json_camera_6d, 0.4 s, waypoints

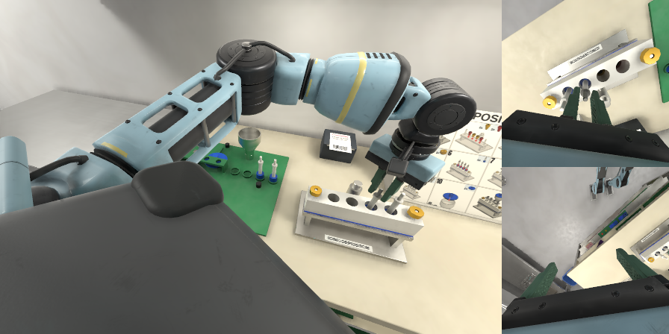R 425 161 -21, 0 73 68, -67 -51 55, 110. L 295 57 461, 0 73 68, -55 -57 61, 21. Base. Head 48 43. Camera 1409, 0 -74 -68
{"right": {"position": [0.425, 0.161, -0.021], "rotation": [-0.747, 0.450, -0.489, -0.665, -0.509, 0.546], "gripper": 0.110}, "left": {"position": [0.295, 0.057, 0.461], "rotation": [-0.838, 0.375, -0.397, -0.546, -0.570, 0.614], "gripper": 0.021}, "base": [0.000, 0.000, 0.000], "head": [0.842, 0.744]}

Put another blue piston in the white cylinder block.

{"right": {"position": [0.425, 0.161, -0.021], "rotation": [-0.747, 0.450, -0.489, -0.665, -0.509, 0.546], "gripper": 0.110}, "left": {"position": [0.286, 0.031, 0.448], "rotation": [-0.838, 0.374, -0.397, -0.546, -0.570, 0.614], "gripper": 0.021}, "base": [0.000, 0.000, 0.000], "head": [0.841, 0.745]}
